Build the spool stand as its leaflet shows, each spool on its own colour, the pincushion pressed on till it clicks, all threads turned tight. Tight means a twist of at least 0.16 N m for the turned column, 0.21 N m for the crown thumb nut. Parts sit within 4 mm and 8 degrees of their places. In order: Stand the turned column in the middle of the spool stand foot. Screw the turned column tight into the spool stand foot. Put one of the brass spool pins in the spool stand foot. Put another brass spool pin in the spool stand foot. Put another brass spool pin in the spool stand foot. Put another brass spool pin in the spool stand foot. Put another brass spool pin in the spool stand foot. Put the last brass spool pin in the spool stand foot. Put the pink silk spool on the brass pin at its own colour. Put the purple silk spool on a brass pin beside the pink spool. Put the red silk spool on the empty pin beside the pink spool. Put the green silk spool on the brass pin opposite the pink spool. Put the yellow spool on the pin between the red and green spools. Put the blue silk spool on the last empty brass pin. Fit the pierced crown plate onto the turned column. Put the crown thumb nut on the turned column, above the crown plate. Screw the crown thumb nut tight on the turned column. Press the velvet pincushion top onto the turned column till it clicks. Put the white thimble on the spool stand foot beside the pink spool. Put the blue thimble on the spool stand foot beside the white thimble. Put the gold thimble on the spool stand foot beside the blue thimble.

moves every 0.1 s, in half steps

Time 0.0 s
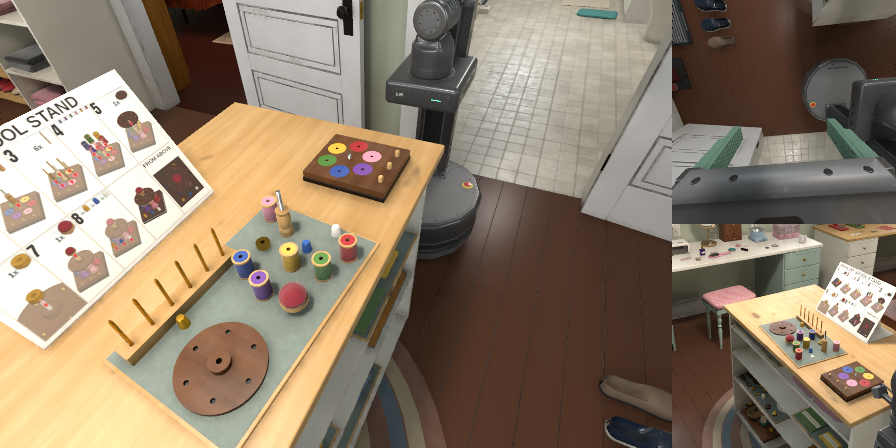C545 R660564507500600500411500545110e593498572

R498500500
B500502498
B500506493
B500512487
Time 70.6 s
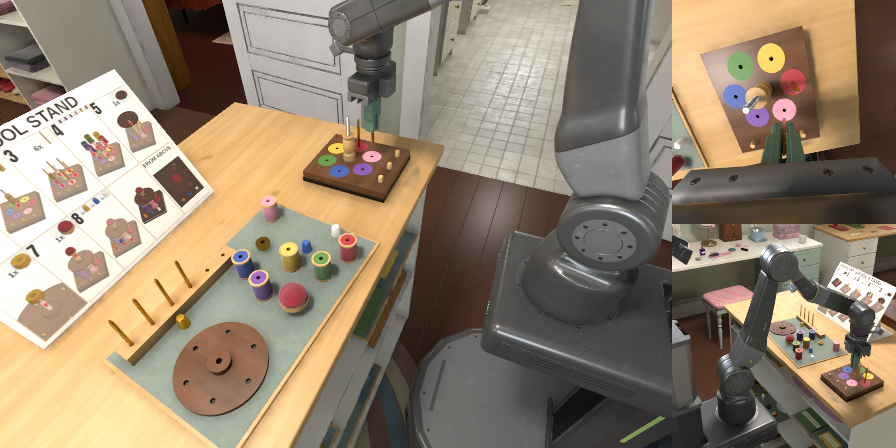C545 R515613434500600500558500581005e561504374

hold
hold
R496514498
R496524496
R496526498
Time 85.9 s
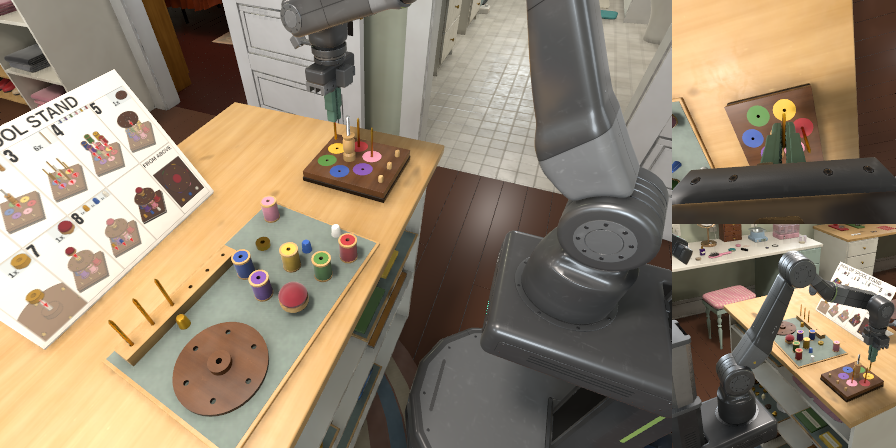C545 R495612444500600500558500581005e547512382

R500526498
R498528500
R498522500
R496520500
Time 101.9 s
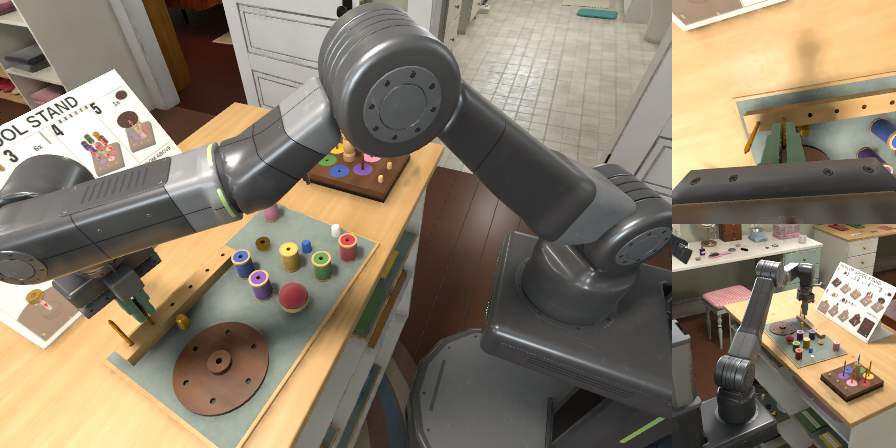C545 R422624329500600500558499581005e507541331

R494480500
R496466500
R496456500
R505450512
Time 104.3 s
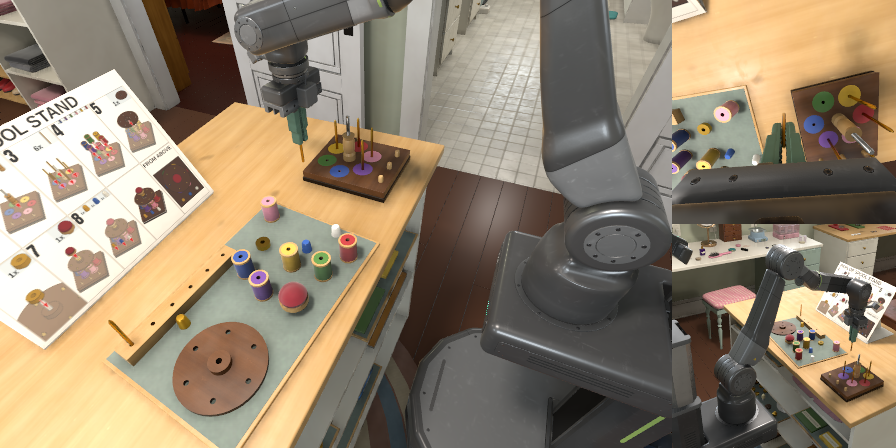C545 R480607419500600500558500581005e544509370

R551512581500498500500
R540518565
R522528535
R505526512
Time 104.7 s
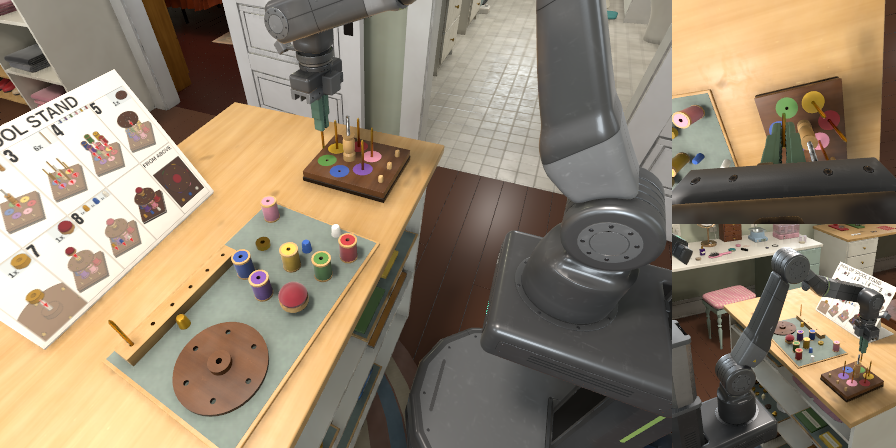C545 R489610432500600499557501582005e546510376

R498514504
hold
hold
hold
R500516498
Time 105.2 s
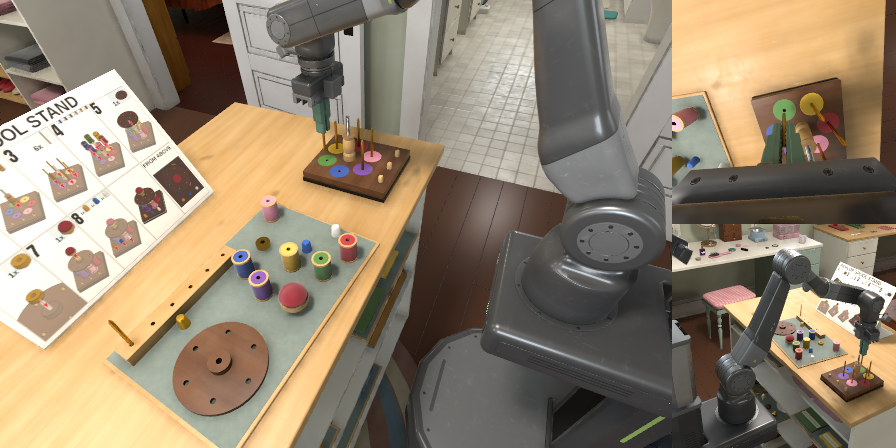C545 R489612433500600500557500582005e546511377

R502528496
R500528498
R498522500
R498520500
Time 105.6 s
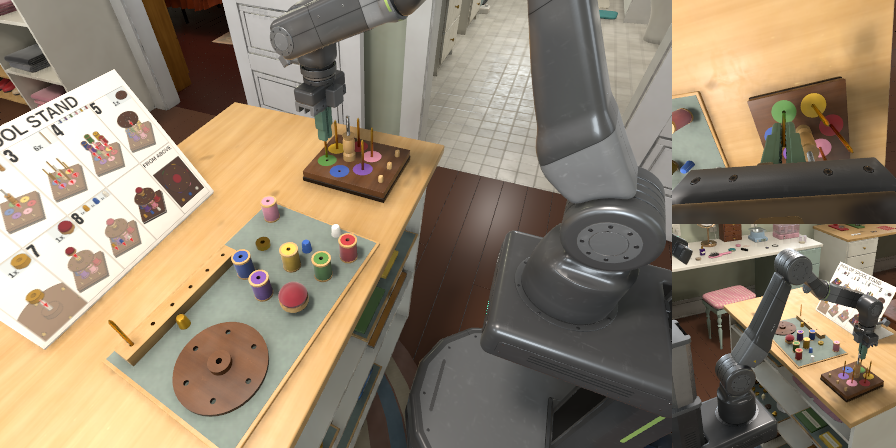C545 R490616433500600500557500582005e544512378

R498520498
R496518498
R496518500
R498518500
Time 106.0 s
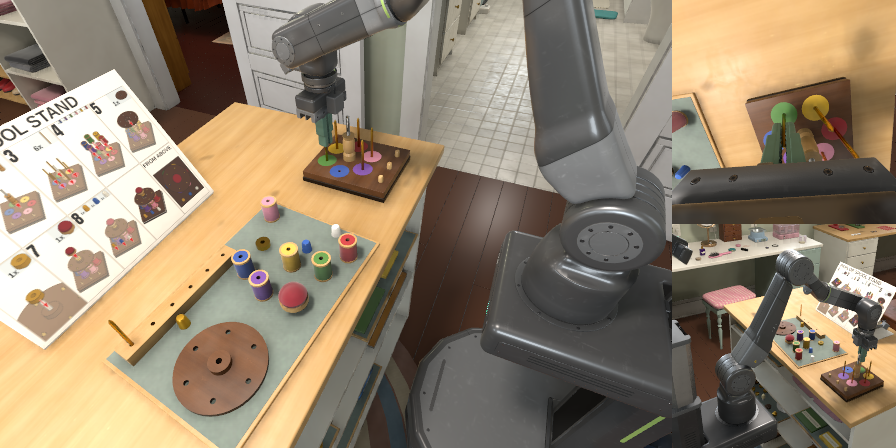C545 R490620432500600500557500582005e543512378

R498518500
hold
hold
hold
R496504500500500500512
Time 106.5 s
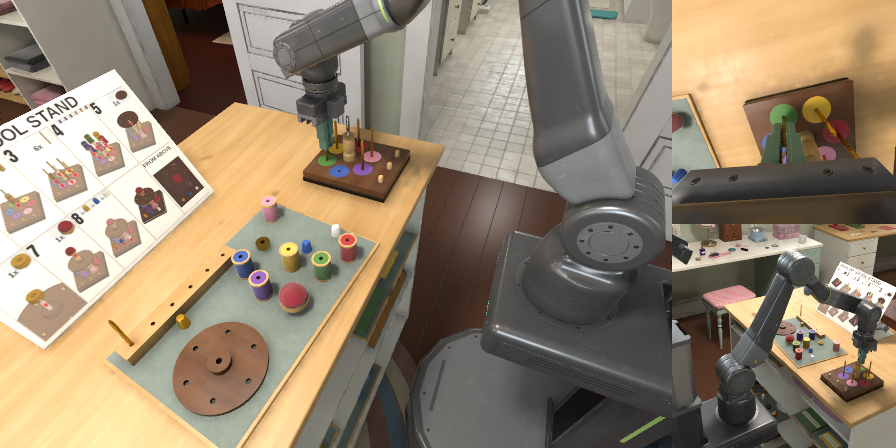C545 R490622432500600500557500582005e542513379

hold
hold
hold
hold
hold
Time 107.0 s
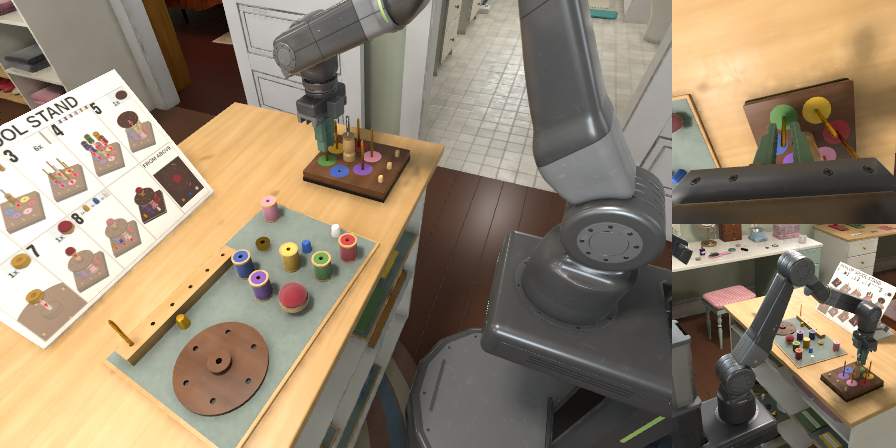C545 R490622433500600500557500582017e542513379

R498492498
R498472498
R496448500
R496424500
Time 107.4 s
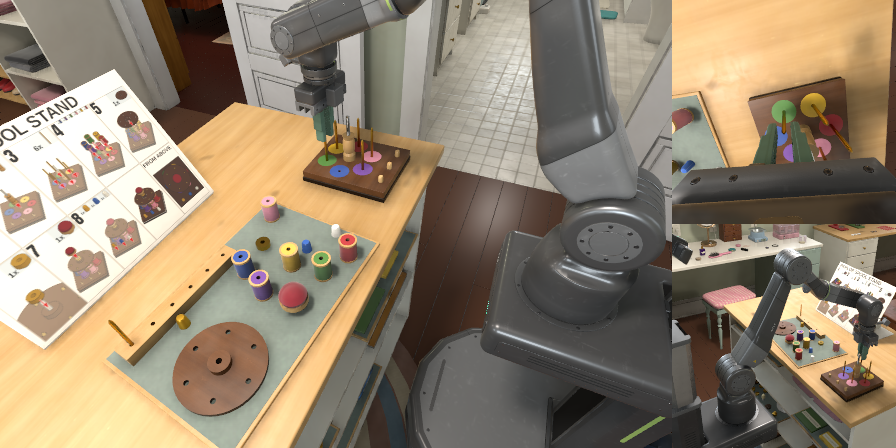C545 R490613433500600500557500582017e545511377

R489416487500500498505
R474424464
R456452441
R445482422
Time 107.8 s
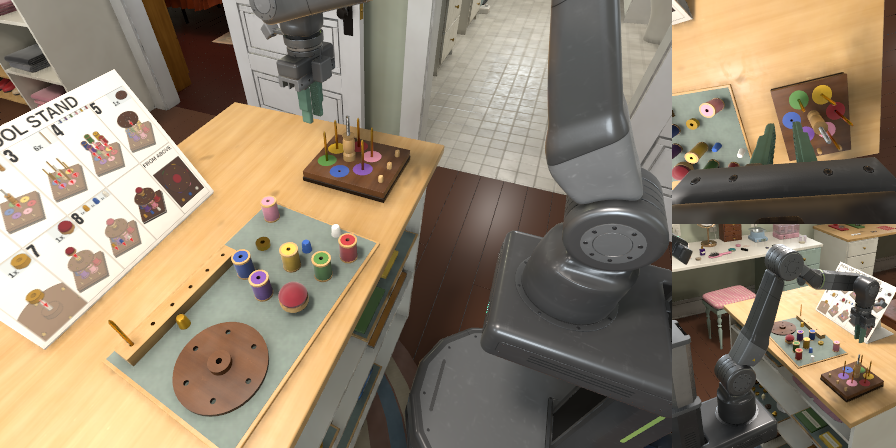C545 R483599423500600500557500582022e549508371

R439502414
R439508414
R439510414
R440510412
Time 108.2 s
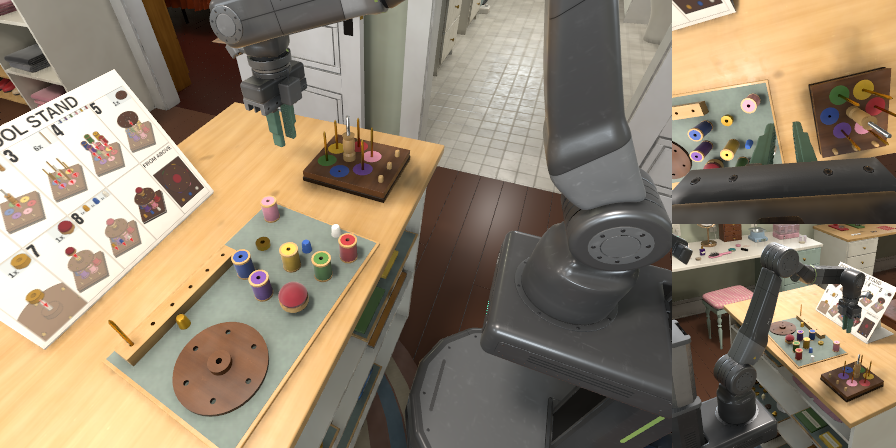C545 R471600404501600500557499582022e544509364

R440510412
R439508414
R439508414
R440510412
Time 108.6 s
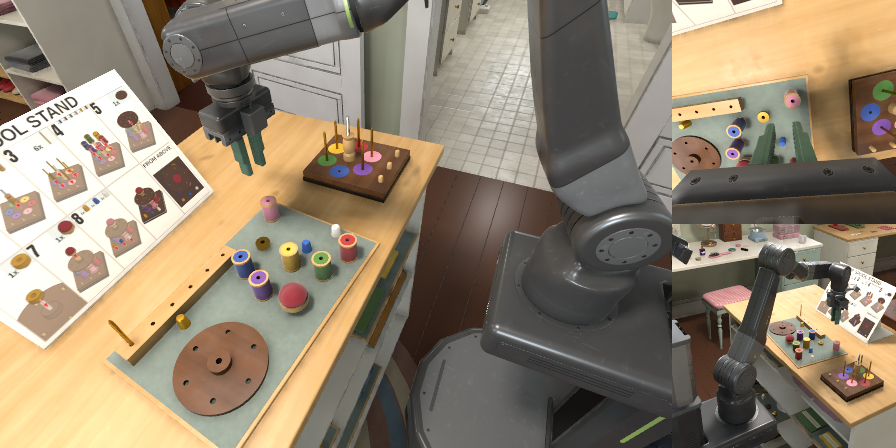C545 R459601385501600500558499582022e537511357

R438510412
R439508414
R439508414
R440510412
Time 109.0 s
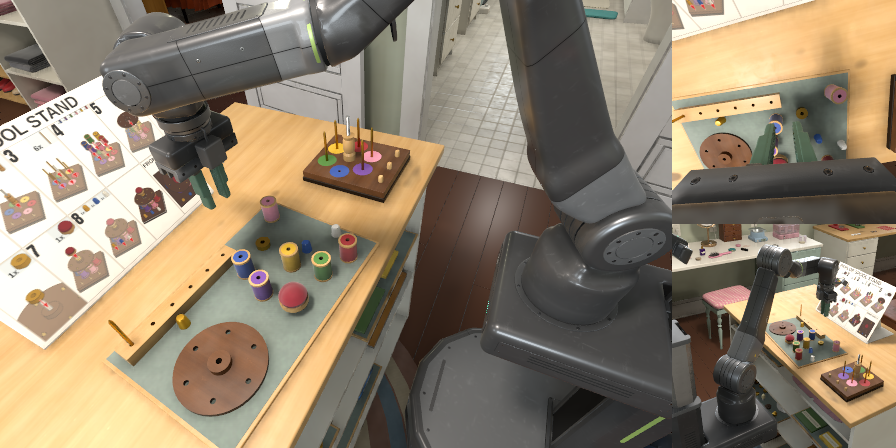C545 R446602366501600500558499582022e529516350

R438510412
R437508414
R437508414
R440510412
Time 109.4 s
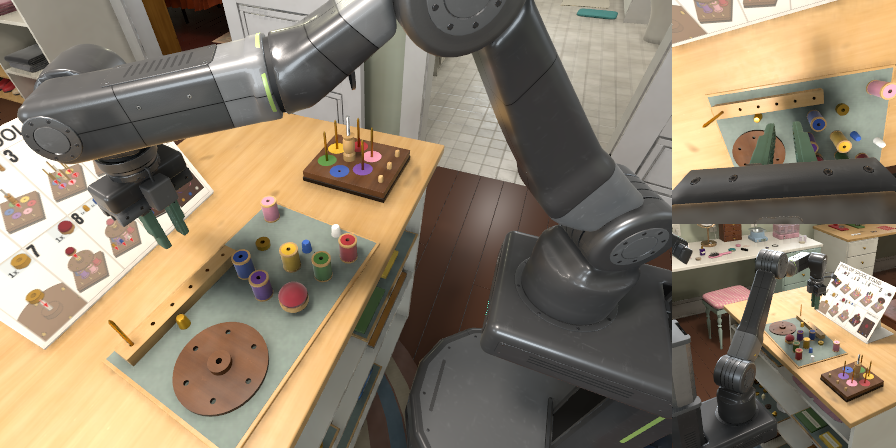C545 R434604347501600500558499582022e520524341

R440510412
R438510412
R439512414
R441518418
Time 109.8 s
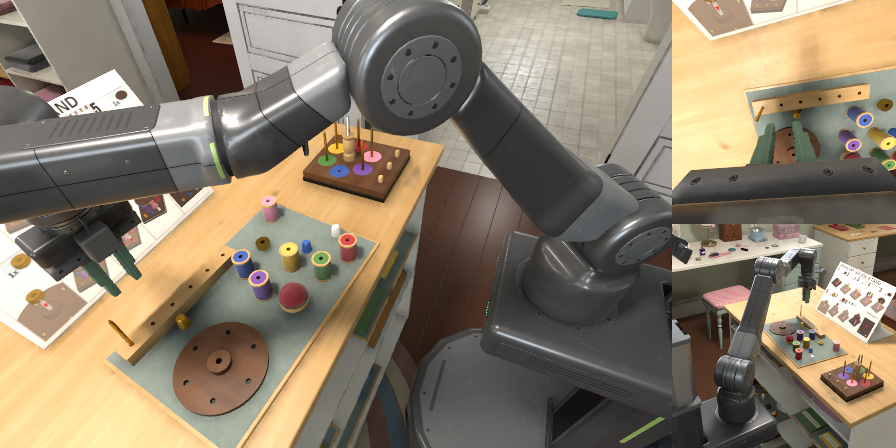C545 R422605328501600500558499582022e510536332

R452524437
R470532462
R485526485
R492514495
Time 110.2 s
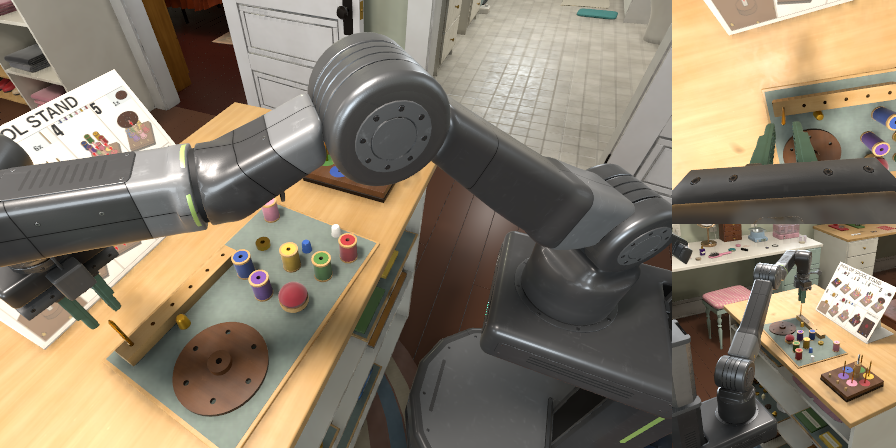C545 R417610321501600500558500582022e505545327

R494506498
hold
hold
R494520498500502500500
R494536498
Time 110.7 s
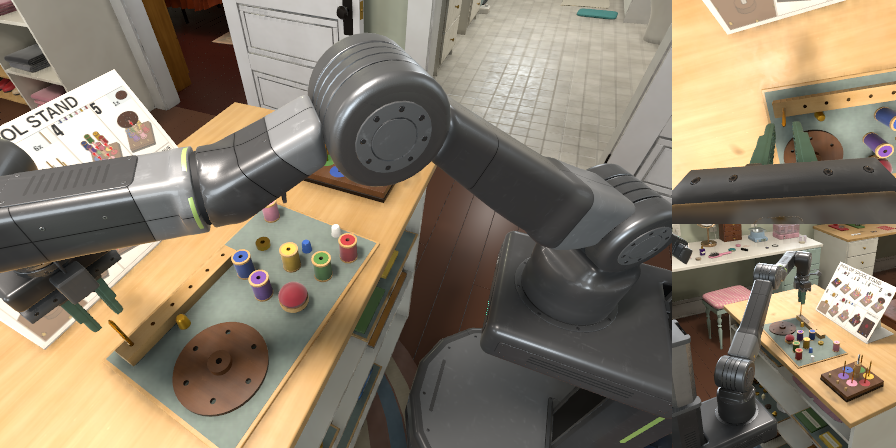C545 R417614321500600500558500581022e505546327

R494550498
R496554500
R496546500
R494532498
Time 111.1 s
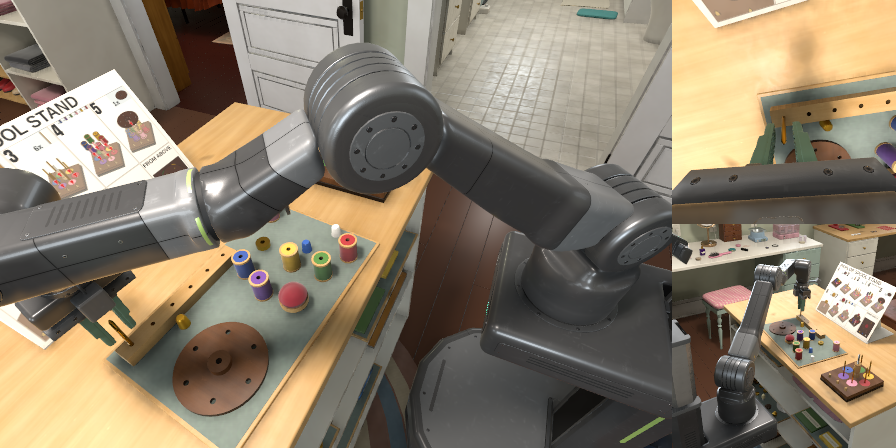C545 R417623321500600500558500581022e503547326

R494518498
hold
hold
R496502500500500500478
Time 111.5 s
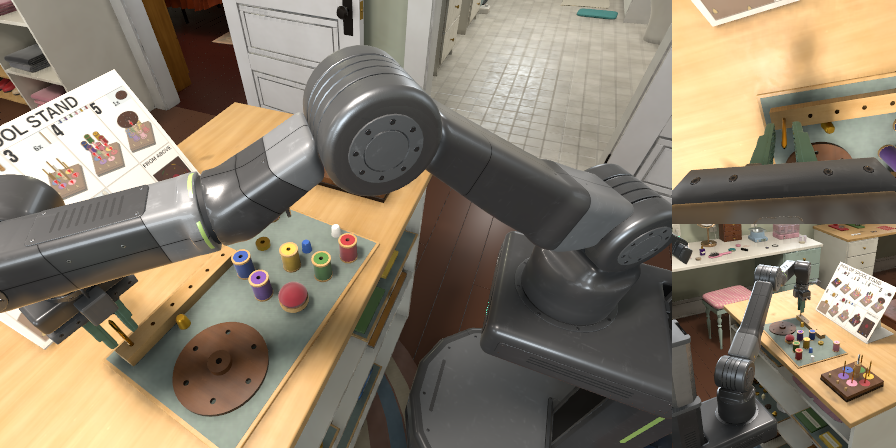C545 R417624321500600500558500581022e503548326

hold
hold
hold
hold
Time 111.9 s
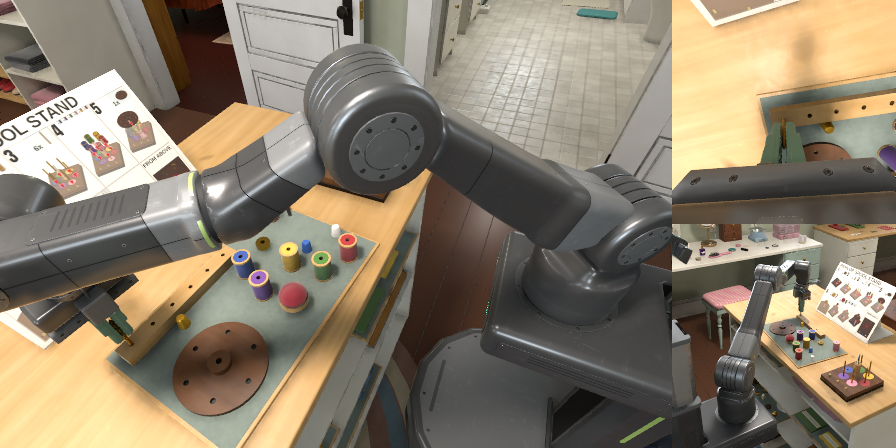C545 R417624321500600500558500581005e504547326

hold
R494500498
R494488498
R494472498
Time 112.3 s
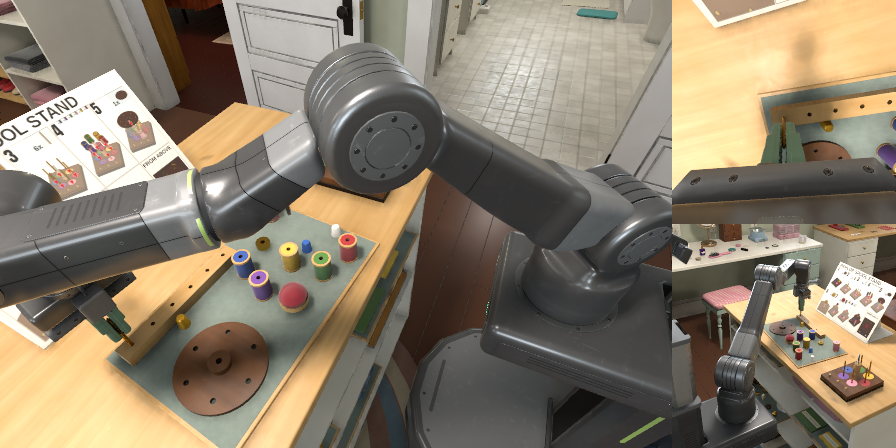C545 R417621321500600500558500581005e504547326

R496458500
R500450504
R513442523
R531442544
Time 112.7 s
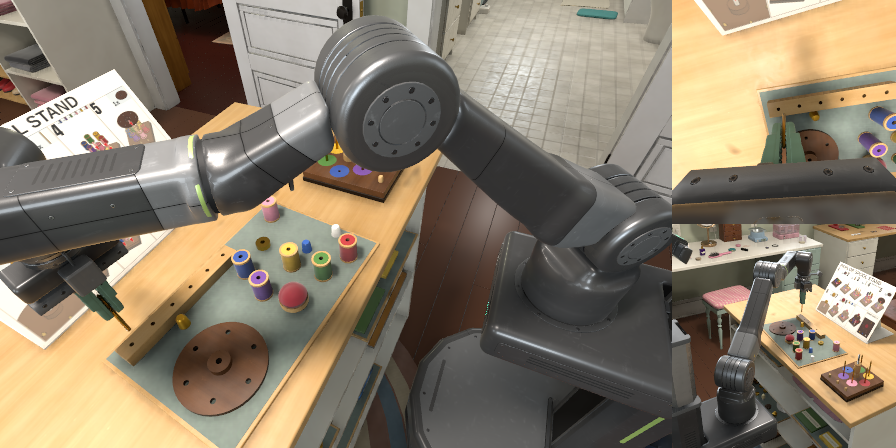C545 R420609324500600500558500581005e507542328

R548458565
R559482578
R563500582
R563508582
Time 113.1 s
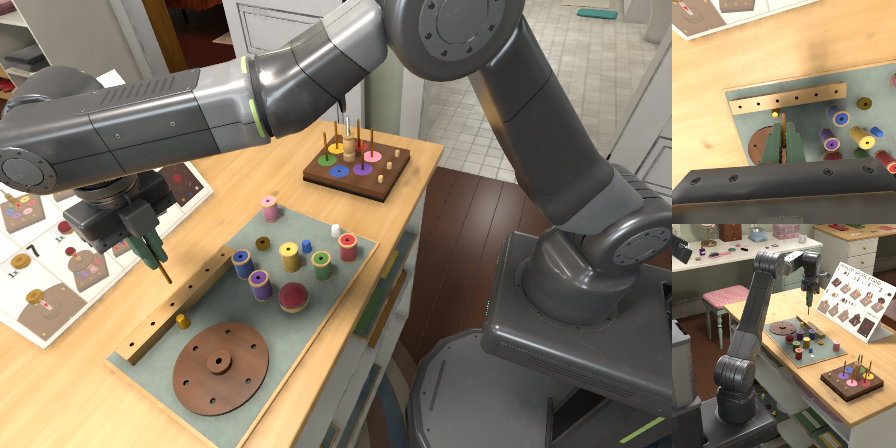C545 R433605342500600499558501581005e518527337

R563510582
R563510582
R563508582
R563510582
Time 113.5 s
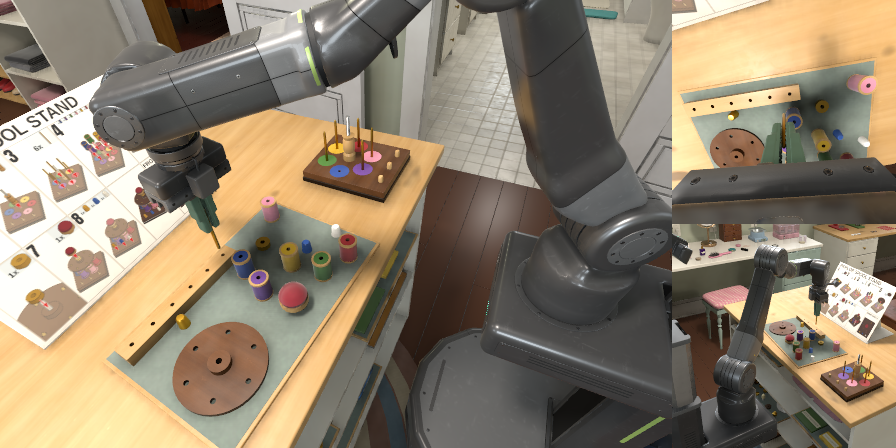C545 R448607360500600499558501581005e528517345

R563510582
R563510582
R563508582
R563508582
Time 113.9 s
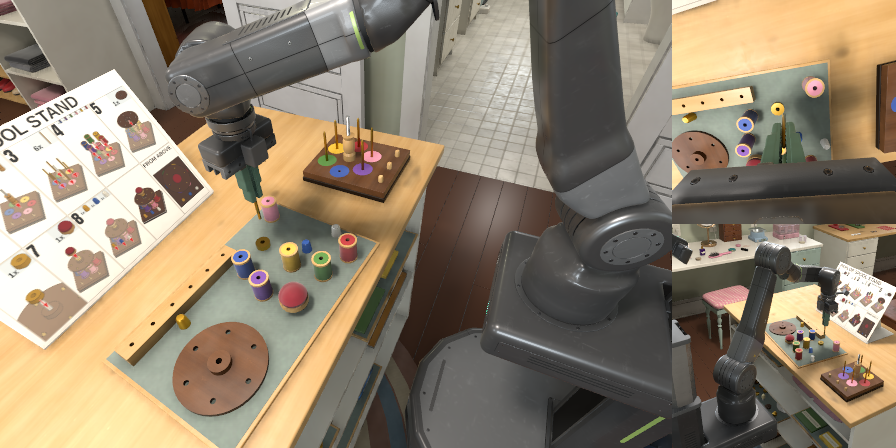C545 R462608378500600499558501581005e537511353

R563510582
R563510582
R563508582
R563510582
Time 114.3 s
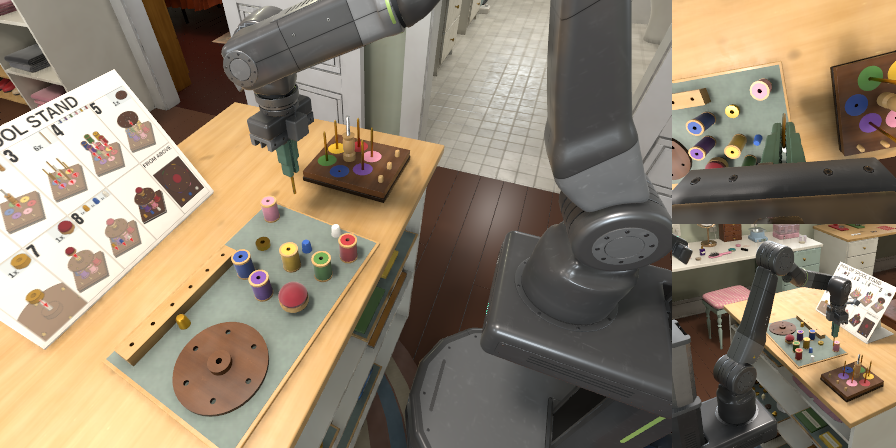C545 R477610397500600499558501581005e545508360

R563510582
R563510582
R561508580
R557508574
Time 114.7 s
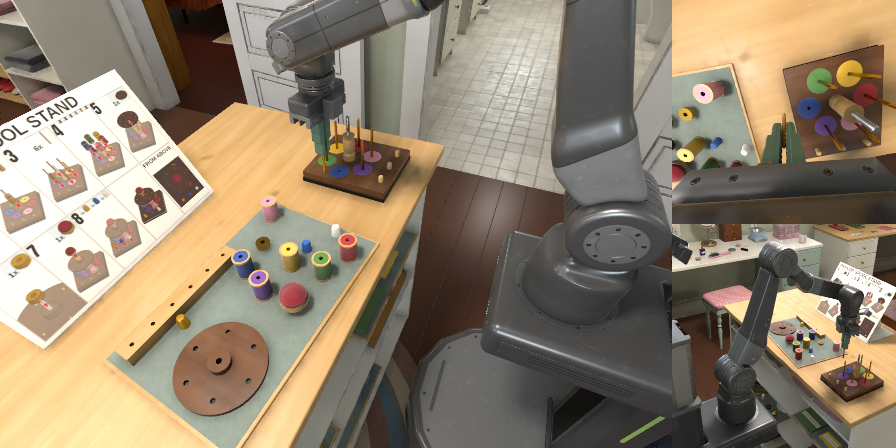C545 R491611415500600499558501581005e551506367

R542506557
R528506538
R511504517
R502504504
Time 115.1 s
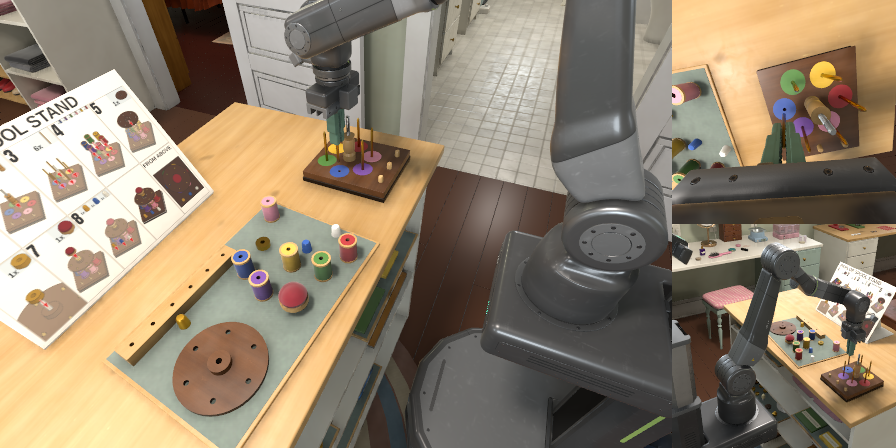C545 R496612422500600500558500581005e553506370

hold
hold
R496514500
R498526500
R498528500
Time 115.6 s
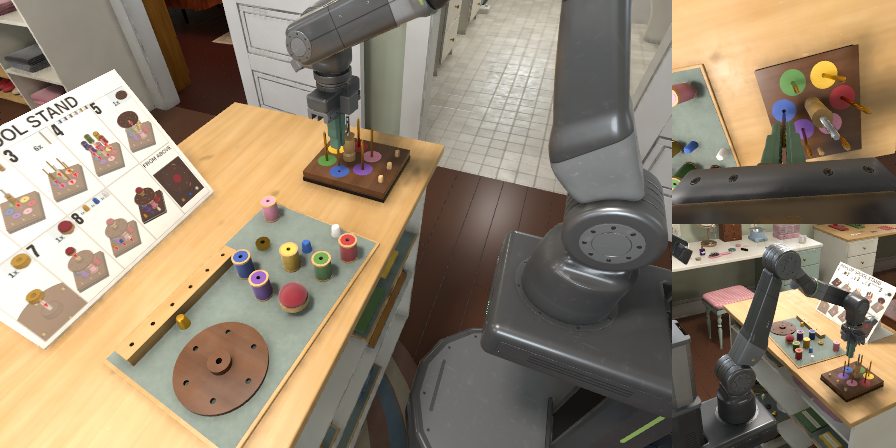C545 R497615422500600500558500581005e552506371

R496522500
R496520500
R498518500
R498518498
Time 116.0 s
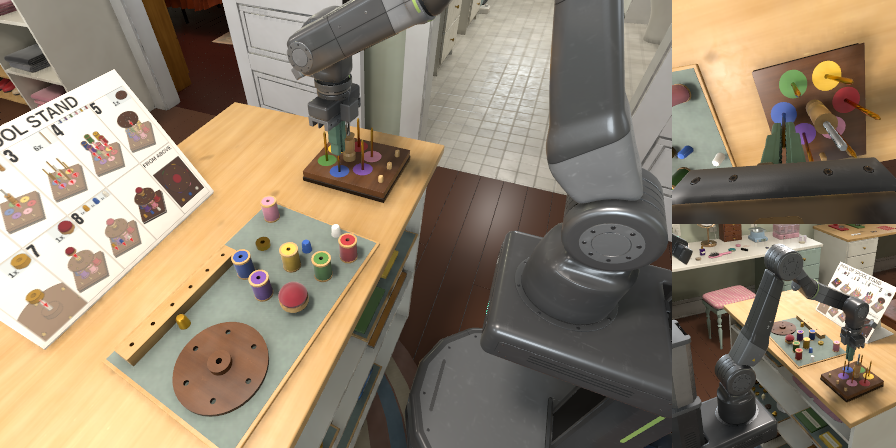C545 R497618422500600500558500581005e550507372

R496518498
R496520500
R498518500
hold
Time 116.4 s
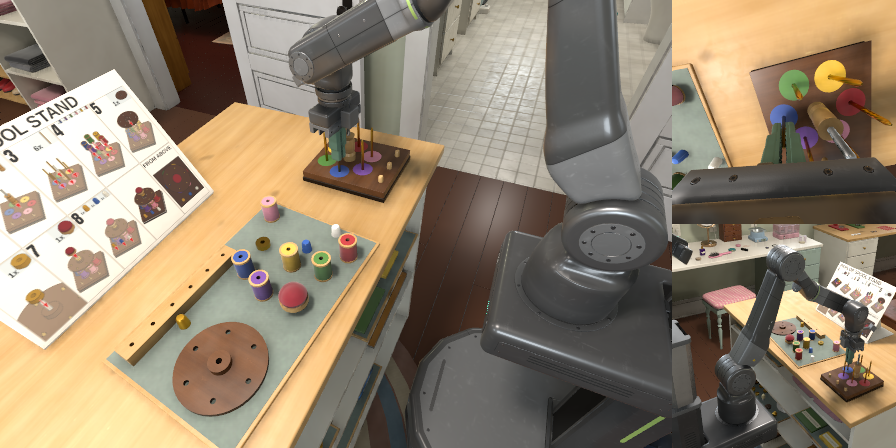C545 R497622422500600500558500581005e548508373

R496504500
hold
hold
R498502498500500500512
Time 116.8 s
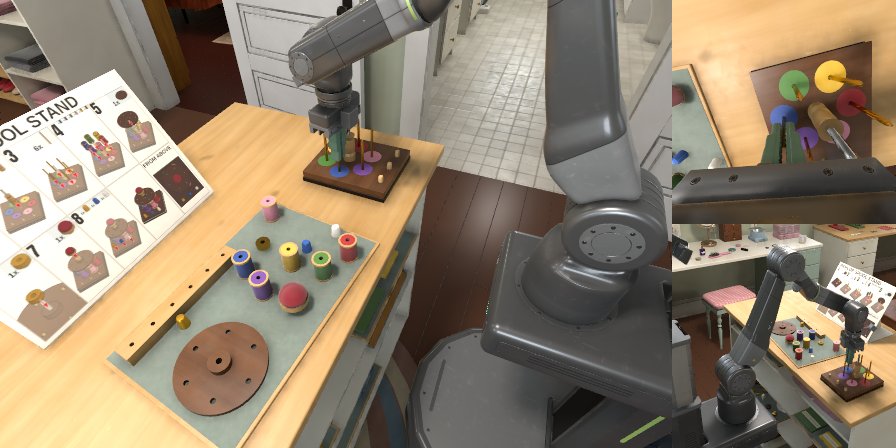C545 R496622422500600500558500581005e548508373

hold
hold
R496504500
R496500500
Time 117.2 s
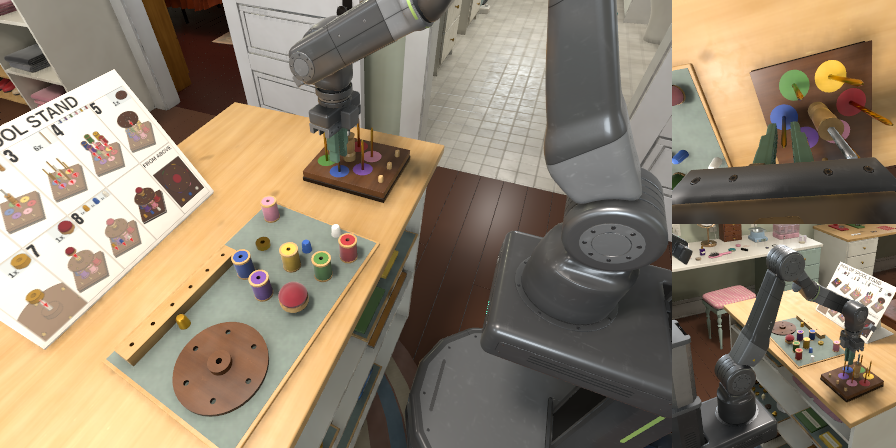C545 R496622422500600500558500581017e548508373

R496486500
R498468500
R498442498
R492426495500500500531
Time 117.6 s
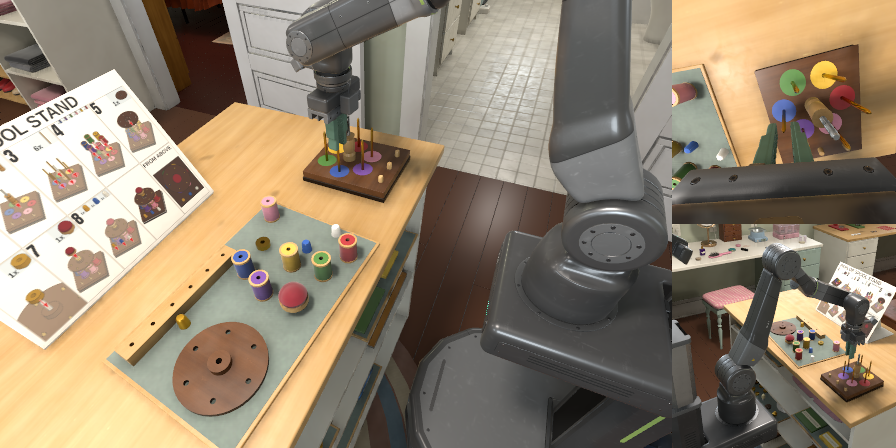C545 R496612422500600500558500581017e552506371

R469438478
R445462458
R427492445
R424514441
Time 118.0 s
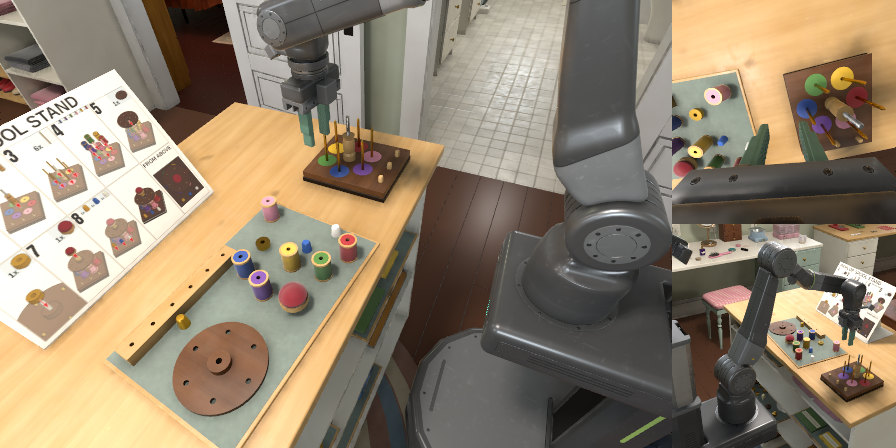C545 R485605412500600500558500581047e551505366

R424522441
R424524441
R423528443
R427534445
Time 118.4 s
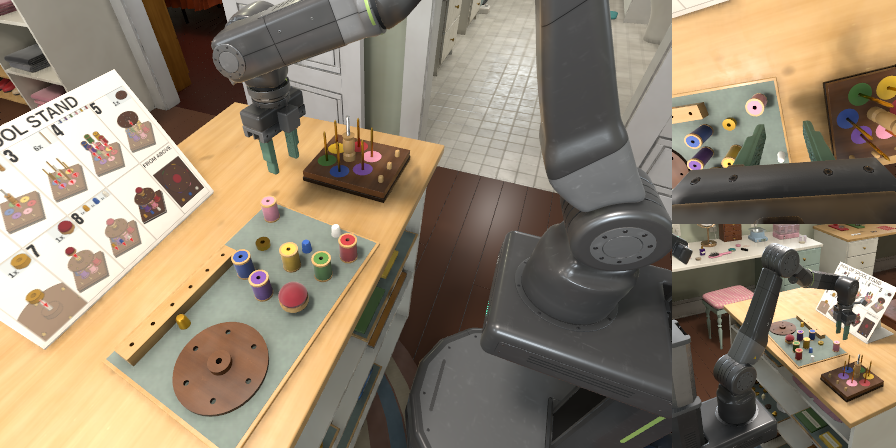C545 R469610400500600500558500581048e541510363

R439546454
R452556463
R471552478
R487538491
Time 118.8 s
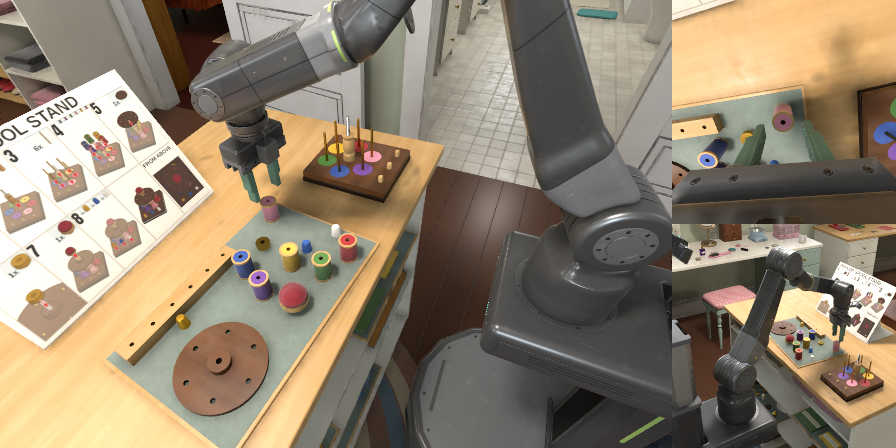C545 R461620393500600500558500581048e531516361

R494520498
hold
hold
hold
R498520498
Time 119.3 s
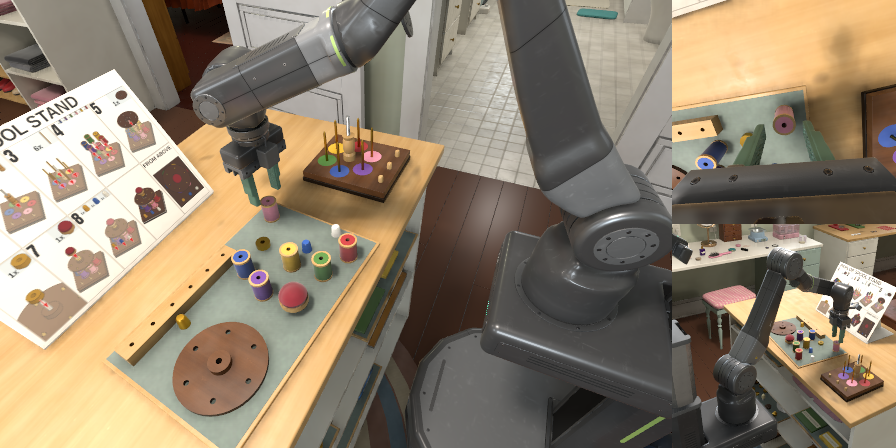C545 R461622393500600500558500581048e530517361

R498536498
R496540500
R498532500
R498520500
